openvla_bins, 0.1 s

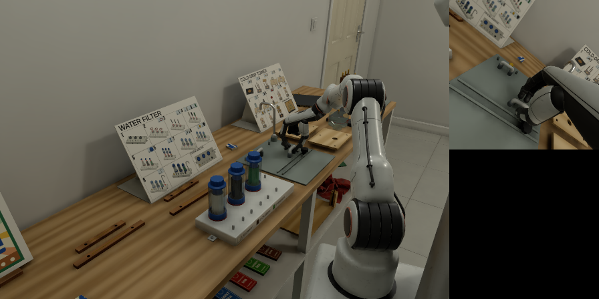R 298 -14 1578, -5 88 47, -83 -30 47, 25, tips 21 43 177, 34 89 178, 9 89 178, -14 57 94, -30 55 85. Base. Camera 1517, 0 -90 -44

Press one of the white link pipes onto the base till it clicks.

128 128 128 128 128 128 45 128 130 128 128 128 128 128 127 128 128 128 128 128 128 128 128 128 128
